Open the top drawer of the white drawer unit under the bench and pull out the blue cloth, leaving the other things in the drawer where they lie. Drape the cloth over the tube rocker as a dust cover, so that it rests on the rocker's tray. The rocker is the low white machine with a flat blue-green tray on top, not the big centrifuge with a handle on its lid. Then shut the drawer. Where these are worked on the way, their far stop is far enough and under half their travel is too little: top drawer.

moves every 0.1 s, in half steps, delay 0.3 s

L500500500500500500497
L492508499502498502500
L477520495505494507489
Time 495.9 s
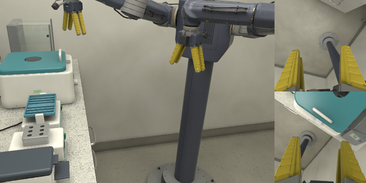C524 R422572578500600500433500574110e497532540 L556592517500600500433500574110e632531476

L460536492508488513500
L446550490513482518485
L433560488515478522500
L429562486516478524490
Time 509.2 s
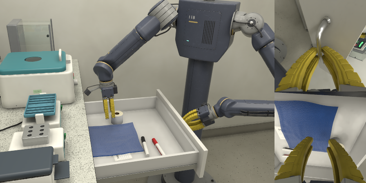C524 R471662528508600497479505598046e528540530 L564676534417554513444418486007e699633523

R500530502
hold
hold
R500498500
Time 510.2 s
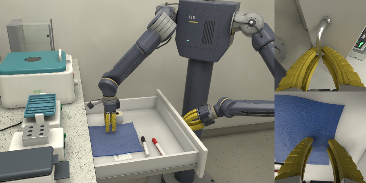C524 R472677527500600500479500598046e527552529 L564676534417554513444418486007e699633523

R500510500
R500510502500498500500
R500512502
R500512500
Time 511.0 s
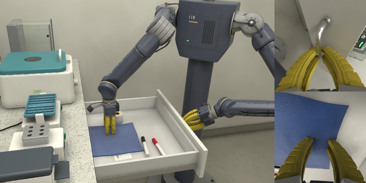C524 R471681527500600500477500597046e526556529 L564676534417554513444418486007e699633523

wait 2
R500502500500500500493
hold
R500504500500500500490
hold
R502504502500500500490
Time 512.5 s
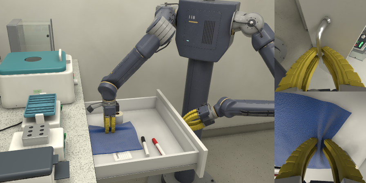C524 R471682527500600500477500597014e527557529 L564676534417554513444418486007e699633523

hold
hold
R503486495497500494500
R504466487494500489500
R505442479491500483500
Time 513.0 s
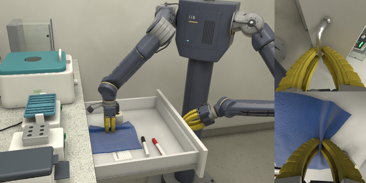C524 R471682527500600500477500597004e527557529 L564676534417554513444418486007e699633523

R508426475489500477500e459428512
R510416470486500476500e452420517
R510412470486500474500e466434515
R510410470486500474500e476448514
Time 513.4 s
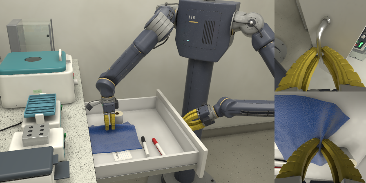C524 R472675524507600496478505597004e524551529 L564676534417554513444418486007e699633523

R508412471486500474500e480456513
R504412473486500474500e476458516
R502410475488500475500e480460515
R502406475490500485500e505458509
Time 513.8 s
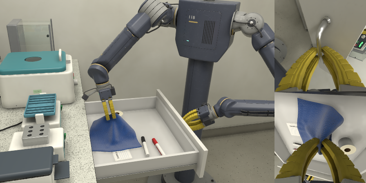C524 R474656518525596486480519596004e517536532 L564676534417554513444418486007e699633523

R498404476493502497500e525448508
R497402478496502503500e532440511
R493400483497500507500e531436516
R494400485497500507500e529438518
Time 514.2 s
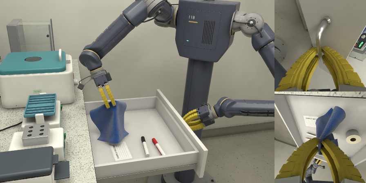C524 R475637512539589478484530594004e515526535 L564676534417554513444418486007e699633523

R493400483497502507500e527440520
R491402483497502507500
R494402485497500507500e522444525
R494406487497500505500e511440531
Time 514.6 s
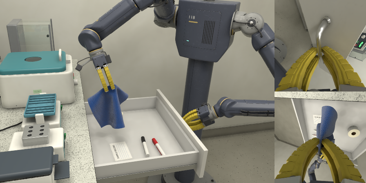C524 R474614508535590475483532593004e523513538 L564676534417554513444418486007e699633523

R492414487497500505500e503440534
R494436489499500504500e498450531
R497458492498500502500e499468520
R497478496
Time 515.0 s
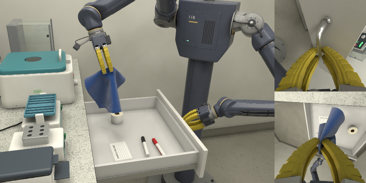C524 R472593505530591472483534593004e527500544 L564676534417554513444418485007e699633523

hold
hold
hold
hold
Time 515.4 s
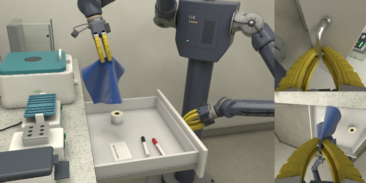C524 R471583503528592471482534592004e528493548 L564676534417554513444418485007e699633523

hold
hold
hold
hold
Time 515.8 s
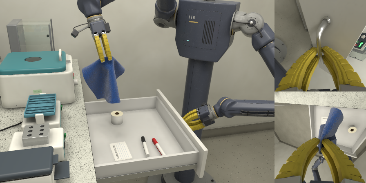C524 R471583503528591471482534592004e527493548 L564676534417554513444418485007e699633523

hold
hold
hold
hold
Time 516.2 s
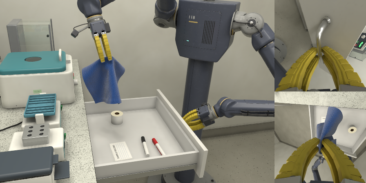C524 R471583503529591471482534592004e527493548 L564676534417554513444418485007e699633523

hold
hold
hold
hold
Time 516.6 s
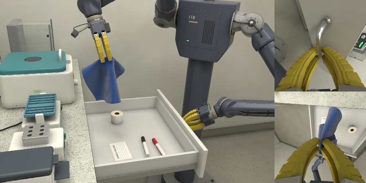C524 R471583503529591471482534592004e527493548 L564676534417554513444418485007e699633523

hold
hold
hold
hold
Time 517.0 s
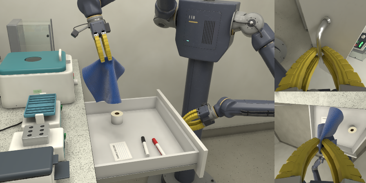C524 R471583503529591471482534592004e527493548 L564676534417554513444418485007e699633523

hold
hold
R487498492497502507500
R469496480494502511500
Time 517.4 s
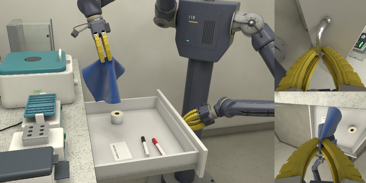C524 R471583503529591471482534592004e527493548 L564676534417554513444418485007e699633523

R449492469490504518500
R432490462489506524500e493516491
R424488452486506530500e492520489
R414486448485506533500e492526485
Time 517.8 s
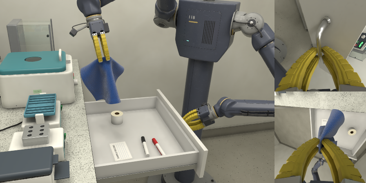C524 R468582501525592469481536592004e527494548 L564676534417554513444418485007e699633523

R411486444483506533500e489532483
R409486445483506535500e487534484
R411486446483508535500e486534484
R411486444483508535500e482536485
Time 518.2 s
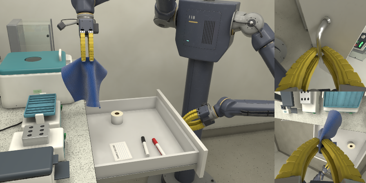C524 R452580491504592460477540589004e525499545 L564676534417554513444418485007e699633523

R411486444483508535500e478540485
R411486446483506535500e476542485
R416490450483506535500e476544487
R425502456485506533500e476546487
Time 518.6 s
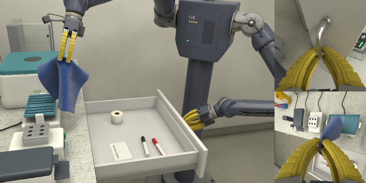C524 R432577479481584450471544585004e520506542 L564676534417554513444418486007e699633523

R446532474491504522500e474546490
R465560493501504508500
R480574513508502499500
R488572528511502494500
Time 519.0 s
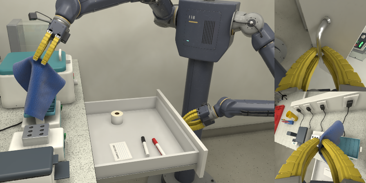C524 R414576468460571443464545582004e514516539 L564676534417554513444418486007e699633523

R489564546517502491500
R488556554521502491500
R486548559523502491500
R486546559523502491500e476514503
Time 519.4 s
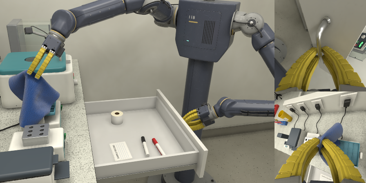C524 R409590470458574447465541584004e509525537 L564676534417554513444418486007e699633523

R486546559523504491500e475516506
R486546559523504491500
R486544559525502490500
R487546561525502488500
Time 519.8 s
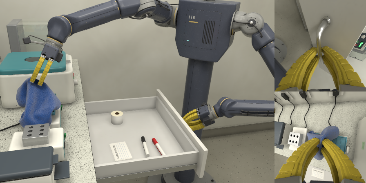C524 R406601482463584460469529591004e505530537 L564676534417554513444418486007e699633523

R487544561523502491500
R488542554521502491500
R490532544517502493500
R493524533513502494528 L500500500500500500515
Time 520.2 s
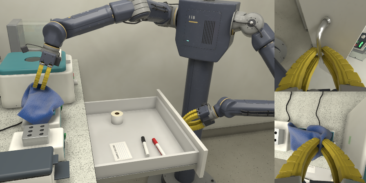C524 R402612495469592477473514595004e499535538 L564676534417554513444418486007e699633523

R497510521
R496504515
R497500508
hold
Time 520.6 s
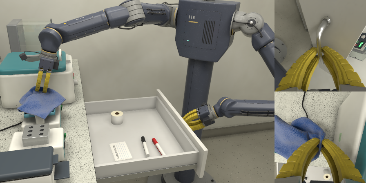C524 R400619505474596490474503597004e494541539 L564676534417554513444418486007e699633523

hold
hold
hold
hold
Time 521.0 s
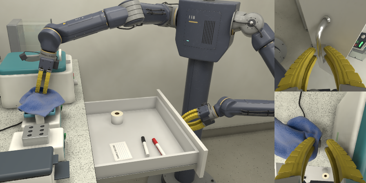C524 R400619507474596490475503597033e494541540 L564675535417554513444418485023e699633524

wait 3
R502492502500500500503 L496500499
R507474503 L492500497
R513454504500500500508 L488500498
R517440506 L483500496
R523434507500500500513 L477500495
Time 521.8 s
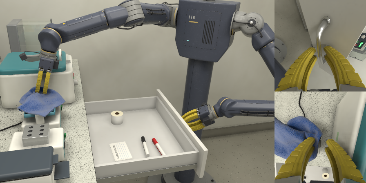C524 R400619507474596491475503597033e494540540 L564676534417554513444418485023e699633523

R530434510 L471500492
R542436514502500500513 L466500491
R556436520 L462500491
R568438524 L456500490
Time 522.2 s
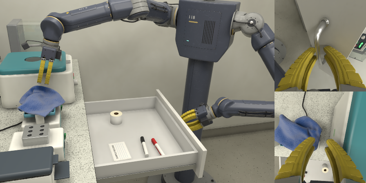C524 R404607508474596490474503597036e500532539 L561676533417554513445418485022e696634523

R575442527 L452500489
R577444527500500498506 L448500487
R577446527 L441500486
R575446527 L437500485
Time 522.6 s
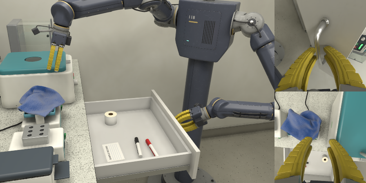C524 R415593512473596490474503597050e514520537 L553676531417554513445418485023e688637521

R571450526 L433500484
R560458522504500497503 L429500482
R498504498502500500500 L513500504
hold
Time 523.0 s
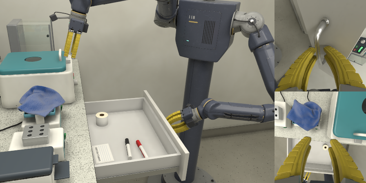C524 R432580519473596489474504597057e532510538 L541676528417554513445418485023e677640518

hold
hold
hold
R490494503e489490506
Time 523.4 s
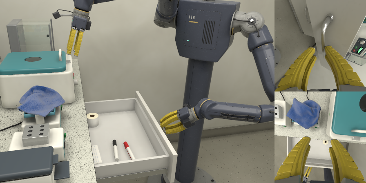C524 R433579520473596490475503597061e533508539 L540675528417554513445418486023e675640517

R475490506e475486510 L500506500
R465484509
R465482507
R467484507
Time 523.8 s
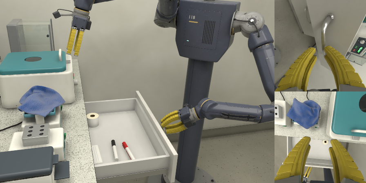C524 R432579520473596490475503597061e532507539 L540675528417554513445418486023e675640518

R475488508
R486492504
R496498501
hold
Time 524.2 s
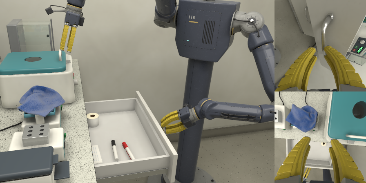C524 R425575522474596491475503597061e525506541 L539675528417554513445418486023e675640518

hold
L498506498502500498510
L490506497
L483506494
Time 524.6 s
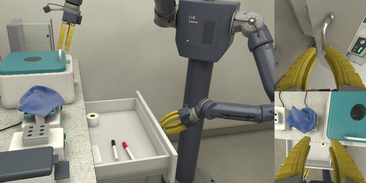C524 R423575523473596490475503597061e523505542 L539675528417554513445418486023e675640518

L477504493
L479502495
L481500497
L485500496
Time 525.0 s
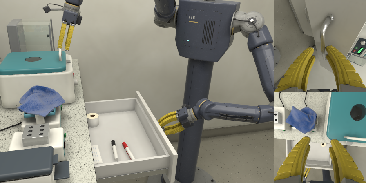C524 R423575522473596490475503597061e523505542 L537676527417554513444418485034e673640517

L487500496
L485500496
L479500495
L473500492
